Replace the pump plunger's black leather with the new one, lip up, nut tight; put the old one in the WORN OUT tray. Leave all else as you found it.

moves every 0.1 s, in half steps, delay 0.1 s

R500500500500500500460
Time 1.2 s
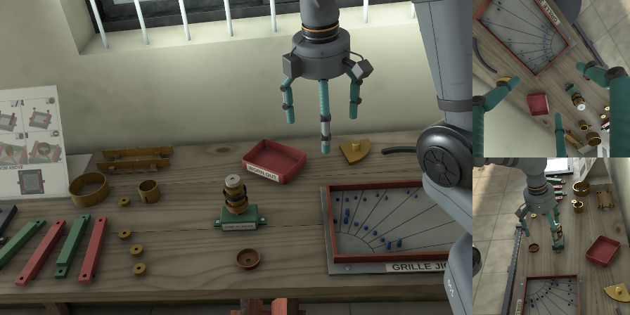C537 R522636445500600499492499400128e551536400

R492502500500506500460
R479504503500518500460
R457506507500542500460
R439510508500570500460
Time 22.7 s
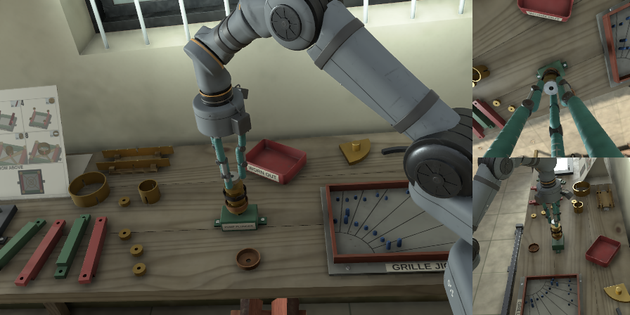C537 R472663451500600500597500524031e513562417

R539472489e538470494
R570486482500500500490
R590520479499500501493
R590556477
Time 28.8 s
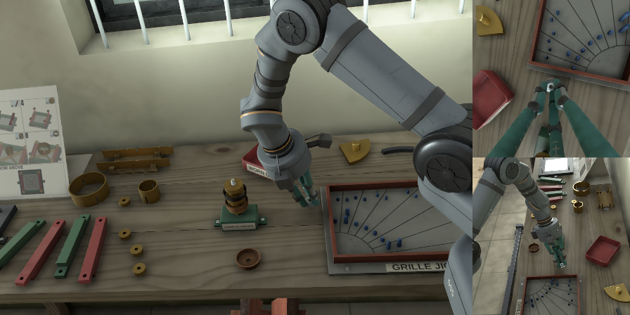C537 R513687453528593524582490443017e515566419

R489494500512438483500e484500463
R487494498511438479500e484506463
R486494499511438476500
R487496498512440475500
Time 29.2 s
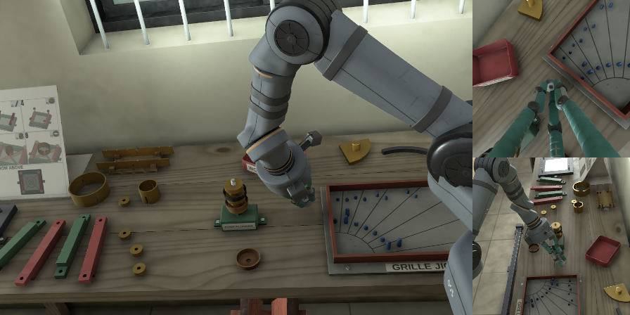C537 R511686453525586544597479486017e511567411

R487498498514442471500
R487500498514446468500
R486502497514446465500
R486502497517448462500
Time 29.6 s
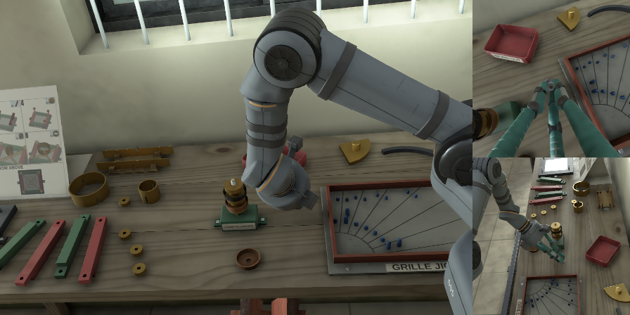C537 R508686452521575562586456524017e505572403

R486504497517450460500
R487506495516452458500
R490510495517458457500
R493514495519468461500
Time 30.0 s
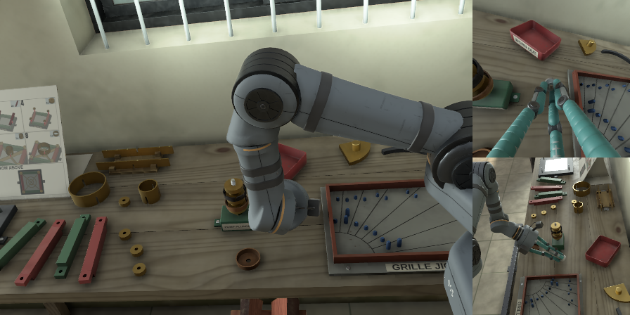C537 R505687452517560578555428543017e495584394

R496516496521478464500
R499516493524482464500
R499516493526484463500
R499516493527486464500
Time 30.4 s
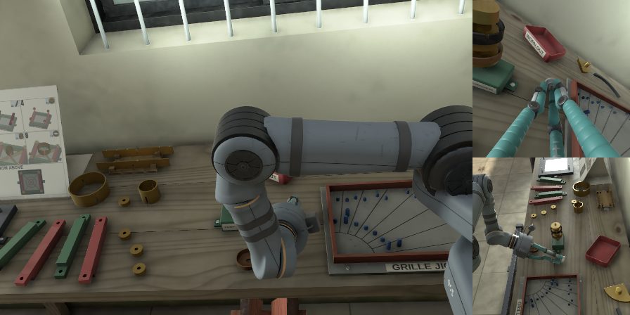C537 R505691450519540590525410535017e485602385

R499516493522490468500
R499514493516492477500
R502512496509496486500
R501512499503498494500
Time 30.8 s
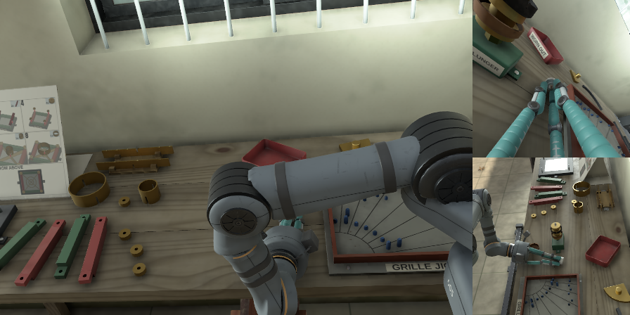C537 R505694449519524595505403523017e482618379

R500510500
hold
hold
R499506499497500500510
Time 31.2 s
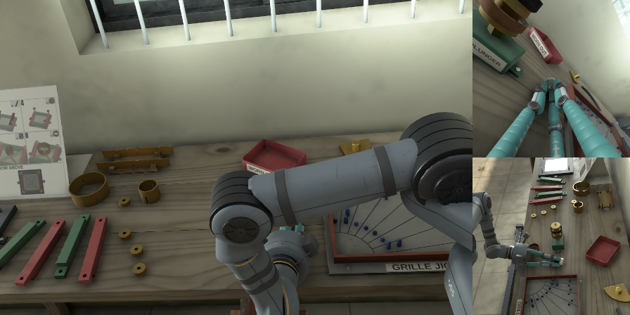C537 R505695449519523595504403522017e482619379

R497506497
R496504493
R496498490
R495492483
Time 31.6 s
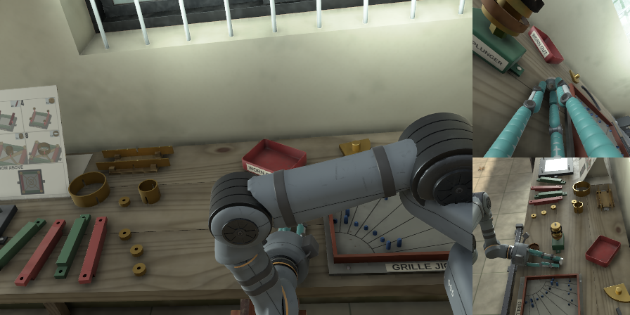C537 R504695448519523595504403523027e482619378

R495488480
R498492489
R499498496
hold
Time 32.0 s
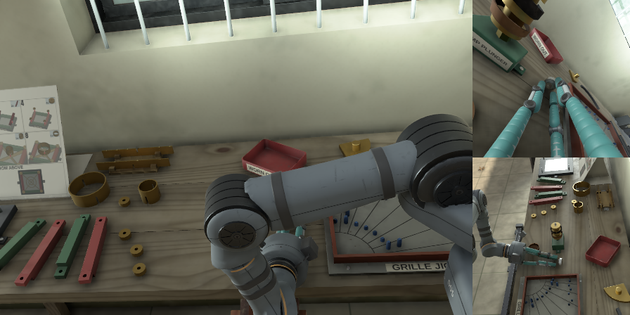C537 R504693445519524595504403523027e481617375

hold
R500492497500500500531
R499482493500500503500
R499472496495504513500
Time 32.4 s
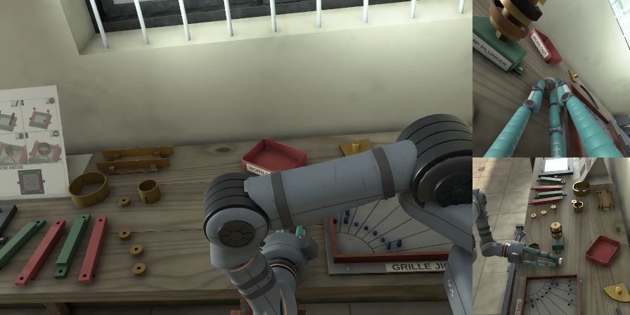C537 R504691444519524595505403523035e481615374

R499466499491506522500
R501472501486510535500
R503486503481516545500e531416531
R501492504480520549500
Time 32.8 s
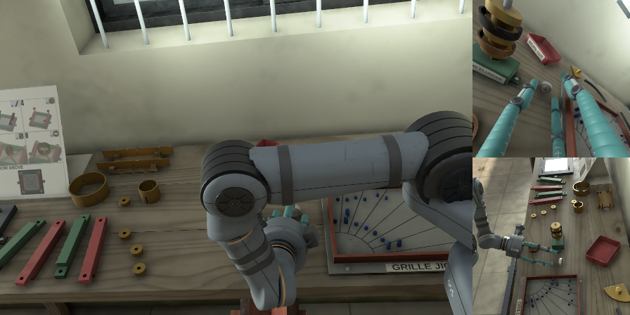C537 R504686444518539590532411532058e484598378

R501494504480522546500
R501496504478524544500
R500498503480526543500
R501498504479528542500
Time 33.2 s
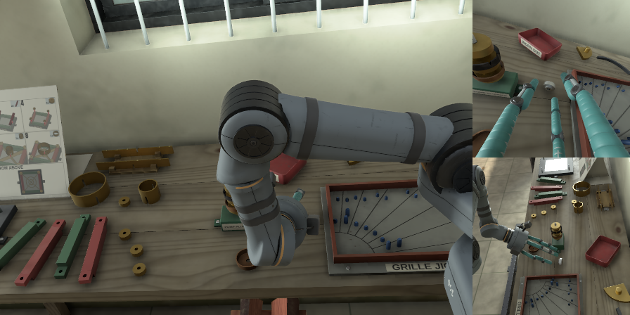C537 R504685445516559579566434535058e494582386

R500498506477530540500
R503498506477532540500
R503498506477532537500
R501498504477534534500
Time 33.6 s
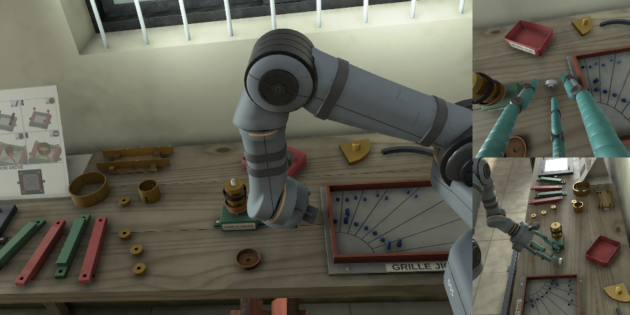C537 R504685446513576564590463525058e505570396

R500500506476536533500
R500500506475538532500
R503500506475540529500
R501500504475540526500
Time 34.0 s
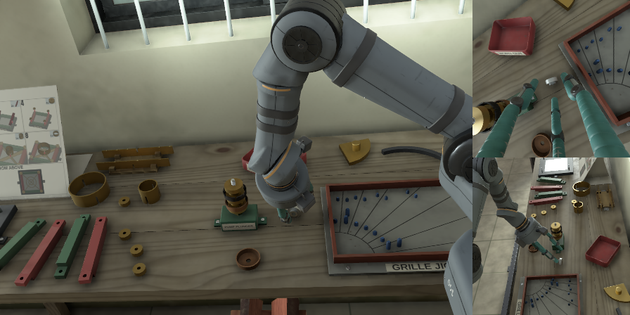C537 R504685447509588546599489501058e515563406

R501502504474542524500
R501502504474544522500
R503504506474544519500
R503504506475542515500
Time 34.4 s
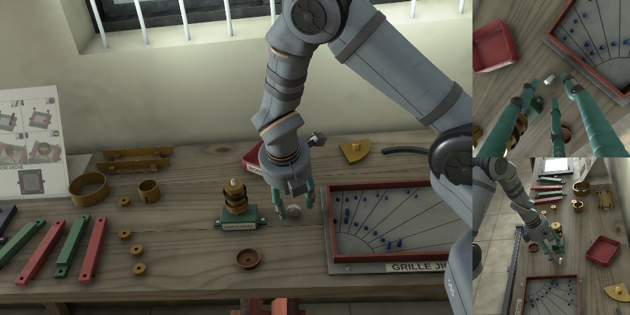C537 R504685448505597524595503469058e519559416

R503504506477540513500
R503506506477540510500
R507510505473544509500
R503522500477534508500
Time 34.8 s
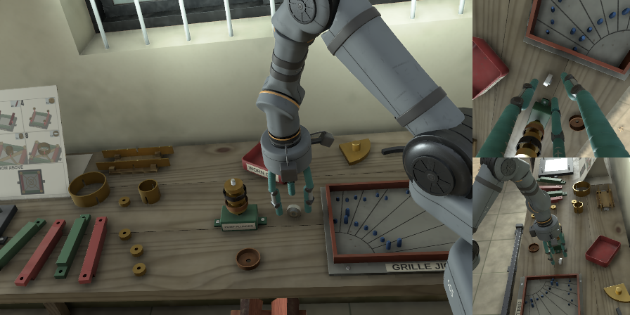C537 R505686449502600505580501440058e522561424

R499534499488516505500
R495526486
R493502469
R494488464
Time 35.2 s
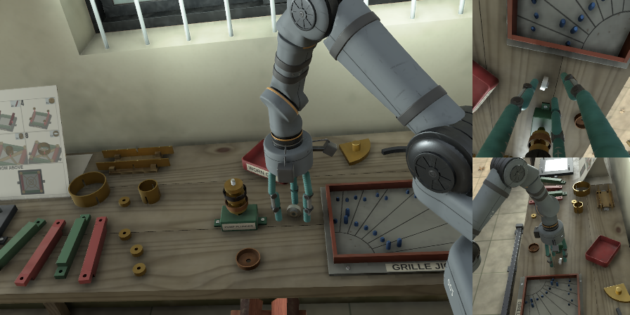C537 R504691446500600500575500434058e521564426

R496486469500502500500
R497492479
hold
R500500497
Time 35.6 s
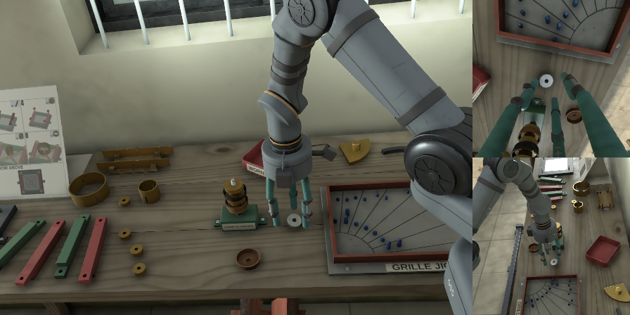C537 R503689441500600500575500434058e520561423

hold
hold
R500484500500494500491
R496466501500488500500
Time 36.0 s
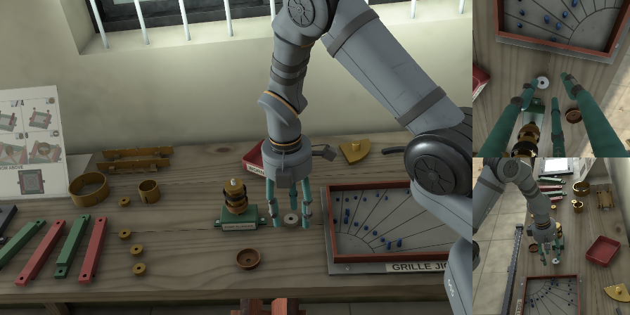C537 R503687441500600500576500435056e520560422

R481440506500472500500
R464420511500454500500
R446416518500436500500
R428422523499424499500
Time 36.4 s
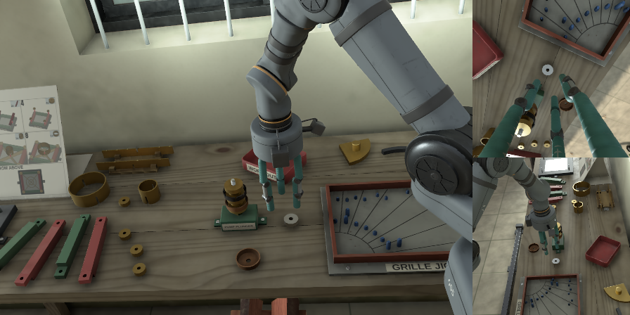C537 R496672443499600500593501463049e523553416

R413432529500422497500
R407450532501428499500
R418482527500446500500
R437512520500464500500
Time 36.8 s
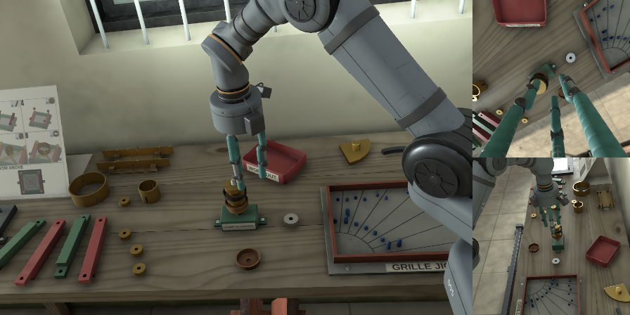C537 R477661449501600500599499514049e515558415

R464538511501480501500
R486550505501490501500
R499542501
R500526500
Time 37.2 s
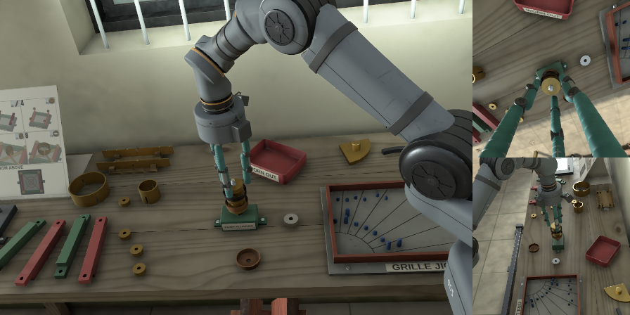C537 R472670451501600500597499524049e510565418

R500512500
R500506500
hold
hold
R500506500500500500490
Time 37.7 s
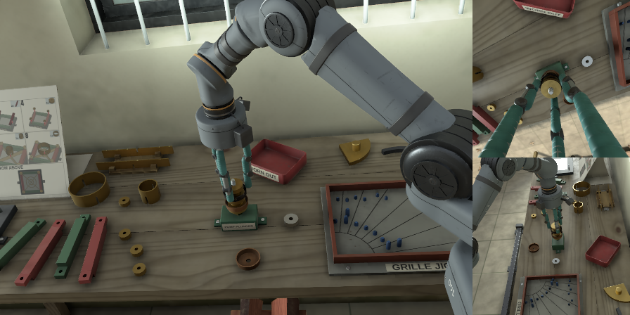C537 R472671451500600500597500524049e510566418

R500506500500500500490
R499506501500500500490
R500506503500502500490
hold
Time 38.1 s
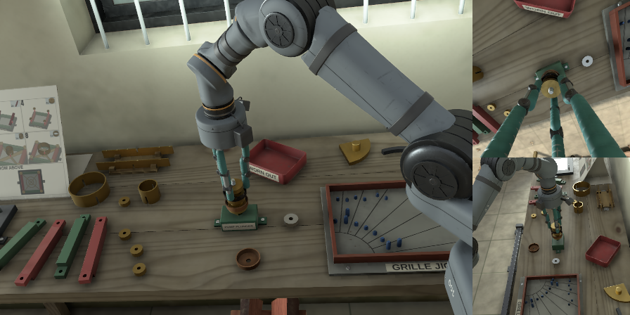C537 R472671451500600500597500524040e510566418

hold
R500496500
R500480500
R500452500
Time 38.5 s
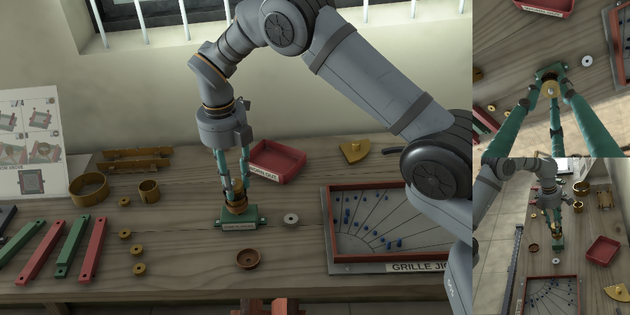C537 R472670451500600500597500524040e511565418

R500424500
R508422506
R522448512
R541490527500502500500
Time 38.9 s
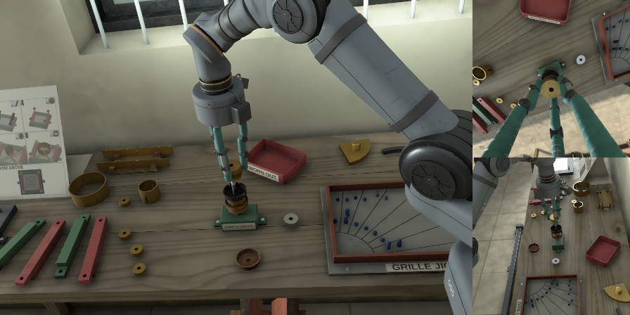C537 R474655452500600500597500524040e515558416

R561536539500504500500
R568568544500504500500
R564586539500506500500
R554598532500506500500
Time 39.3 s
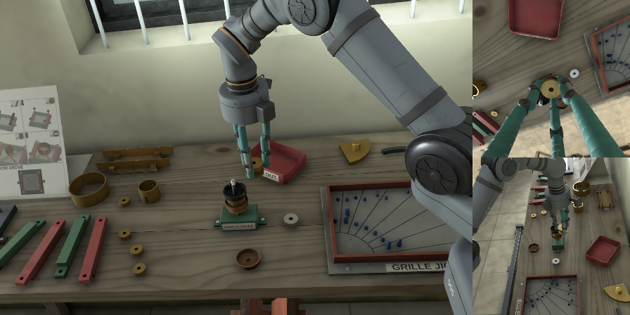C537 R488669461500600500598500520040e521562424

R543606526500506500500
R528596518
R514578509500502500500
R504552504503502500500
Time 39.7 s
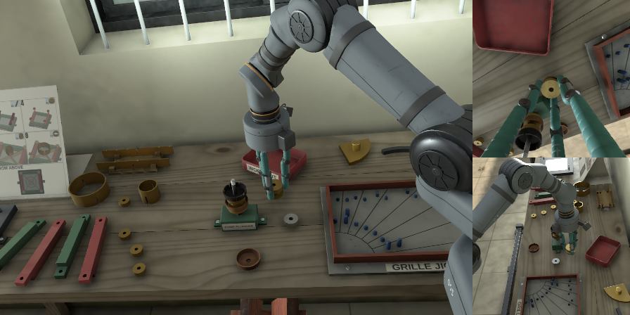C537 R495690465500600499598500517040e521574433

R501532501
R500514497
hold
hold
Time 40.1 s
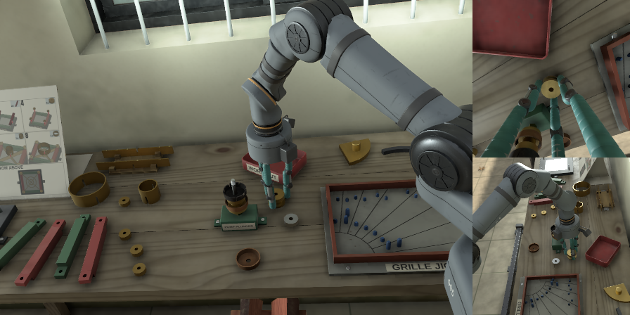C537 R495694465500600500599500517040e520577433

R500504500499500499526
hold
hold
hold
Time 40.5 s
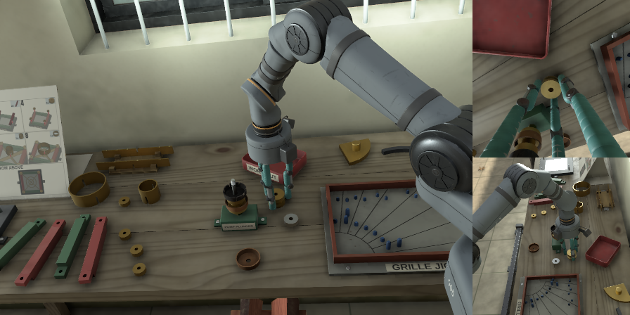C537 R495695465501600500599499517051e519578434

hold
hold
hold
hold
R500492500
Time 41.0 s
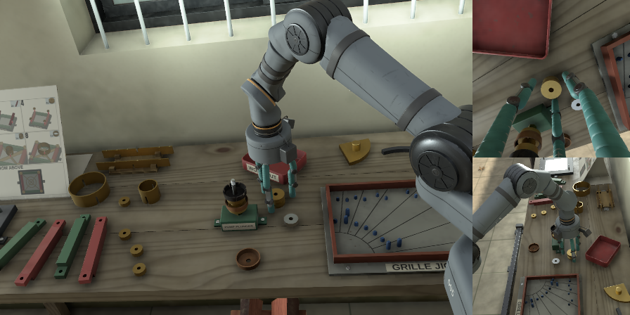C537 R495695465501600500599499517066e519577434

R500476500
R497452497
R493424493500498500500
R479406486500496500500
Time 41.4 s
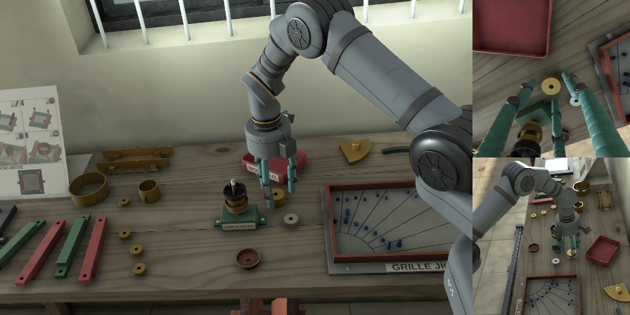C537 R494687465500600500599500517066e521570430

R464404476500494500500
R443412465500494500500
R427428453499494499500
R423456452499494499500
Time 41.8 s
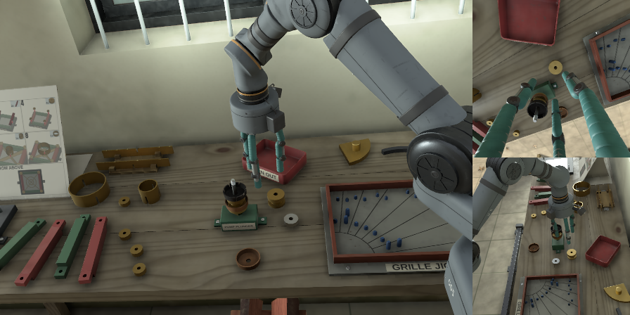C537 R485667459500600501598500521066e518561421

R430486456499494499500
R450516470
R476542486
R496548498
